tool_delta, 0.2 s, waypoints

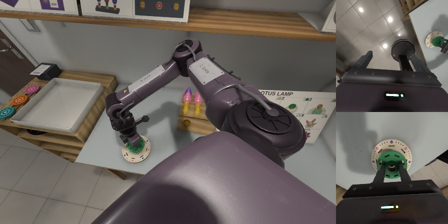R -166 627 269, 1 100 1, 66 0 -75, 38. L -460 294 -8, 0 100 0, 71 0 71, 110. Base. Head -45 54. Camera 716, 0 81 59, 100 0 0

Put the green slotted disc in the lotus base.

R493497504500500501490 L500500500 B500500500 E500500
